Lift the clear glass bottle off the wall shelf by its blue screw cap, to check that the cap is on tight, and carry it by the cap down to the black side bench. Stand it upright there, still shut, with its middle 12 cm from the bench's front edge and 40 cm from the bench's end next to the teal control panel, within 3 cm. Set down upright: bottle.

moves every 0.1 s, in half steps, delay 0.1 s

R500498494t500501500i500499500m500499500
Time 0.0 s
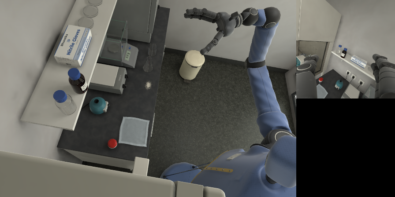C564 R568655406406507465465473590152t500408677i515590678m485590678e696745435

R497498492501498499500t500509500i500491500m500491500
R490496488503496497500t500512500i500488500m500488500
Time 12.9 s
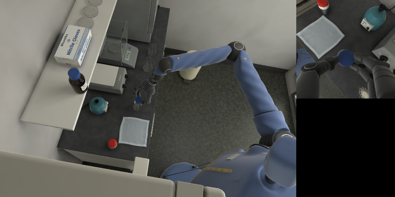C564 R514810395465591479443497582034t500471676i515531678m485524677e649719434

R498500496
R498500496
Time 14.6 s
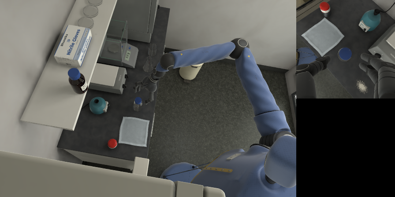C564 R517798397466592481444496583087t500444677i515554678m485554678e651712434

R531432517e534460501
R528444514
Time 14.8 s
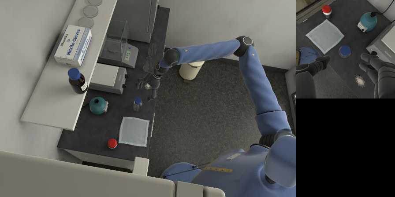C564 R520792399466592481444496583088t500444677i515554678m485554678e655707435

R523458510
R516472506
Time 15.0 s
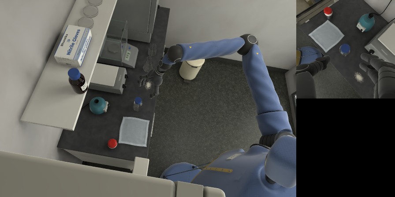C564 R523786401466592481444496583088t500444677i515555678m485554678e658703435

R509482505
R504490501
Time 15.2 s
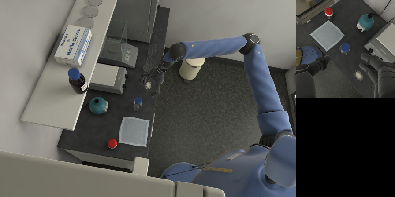C564 R525782402466592481444496583088t500444677i515555678m485554678e660702435

hold
hold
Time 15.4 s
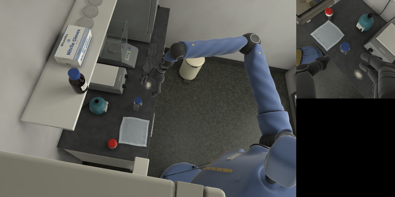C564 R525782403466592481444497583088t500444677i515555678m485554678e661702435

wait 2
R498498496
R496498496
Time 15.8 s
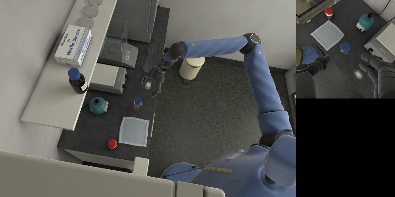C564 R525782403466592481444497583088t500444677i515555678m485554678e661702435

R496498496
hold
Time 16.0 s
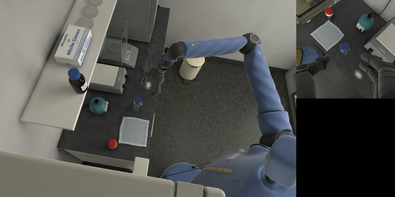C564 R525782403466592481444497583088t500444677i515555678m485554678e661702435

hold
hold
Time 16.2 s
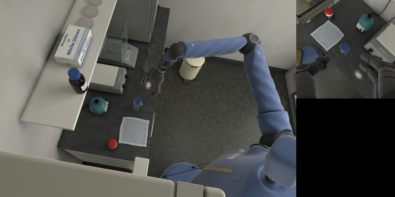C564 R525782402466592481444497583088t500444677i515555678m485554678e660702435

hold
hold
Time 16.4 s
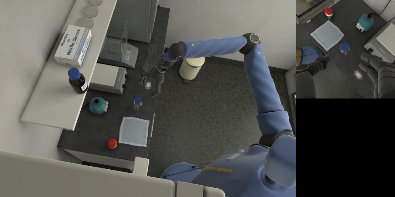C564 R525782402466592481444497583088t500444677i515555678m485554678e661702435

hold
hold
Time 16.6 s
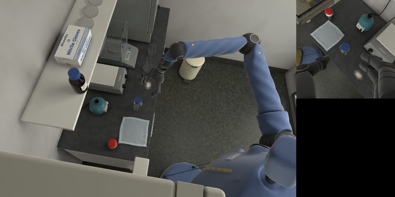C564 R525782402466592481444497583088t500444677i515555678m485554678e661702435

hold
hold
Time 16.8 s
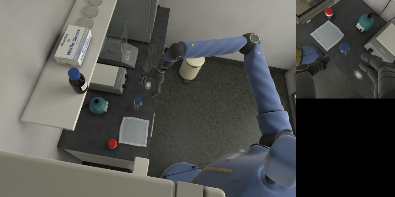C564 R525782402466592481444497583088t500444677i515555678m485554678e660702435

done
